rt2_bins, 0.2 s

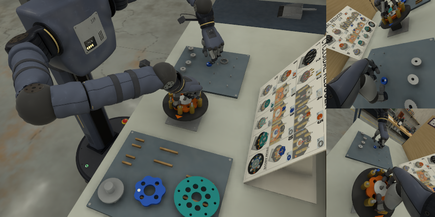R 522 -29 71, -5 1 -100, 24 97 0, 24, tips 16 20 107, 16 73 108, 6 45 63, -10 43 56, -22 42 51. L 480 271 25, 0 0 -100, -75 66 0, 20, tips 16 -22 106, 17 -71 108, 6 -43 75, -10 -40 66, -21 -39 59. Base. Camera 830 -571 707, -41 55 -73, 85 51 -9

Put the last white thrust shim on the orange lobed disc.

0 128 129 126 128 128 128 231 128 128 128 128 128 128 128 128 128 128 128 128 128 128 128 128 128 128 128 128 128 202 128 128 128 128 128 128 128 128 128 128 128 128 128 128 128 128 128 128
